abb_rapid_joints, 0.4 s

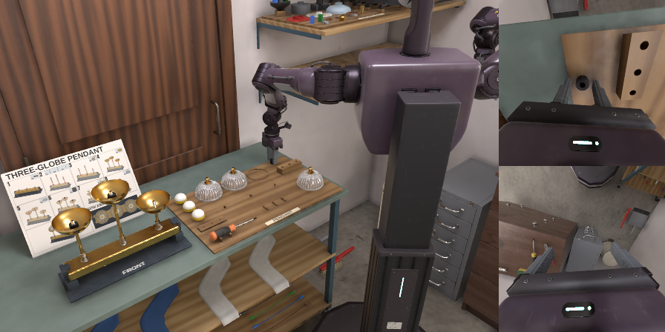R joints -23 129 23 109 -76 32 156, 424 -368 365, -7 -3 -100, 48 88 -6, 110. L joints 81 44 -125 58 -50 14 -128, 533 416 31, 0 0 -100, -86 -50 0, 40. Torso joints 854. Base. Camera -1120 360 933, 87 9 -49, 7 -100 -4
T_ROB_R: MoveAbsJ [-23.3,129.0,22.8,109.1,-76.0,32.0,156.3], vmax, fine, tool0;
T_ROB_R: g_MoveTo 110.0;
T_ROB_L: MoveAbsJ [80.7,43.5,-124.8,58.1,-50.5,14.0,-128.0], vmax, fine, tool0;
T_ROB_L: g_MoveTo 40.3;
Set_torso [853.9];
Set_base [0.0,0.0,0.0];

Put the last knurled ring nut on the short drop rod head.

T_ROB_L: MoveAbsJ [80.1,43.0,-124.8,57.3,-50.0,14.2,-128.0], vmax, fine, tool0;
T_ROB_L: g_MoveTo 0.3;
Set_base [-0.1,0.0,0.0];
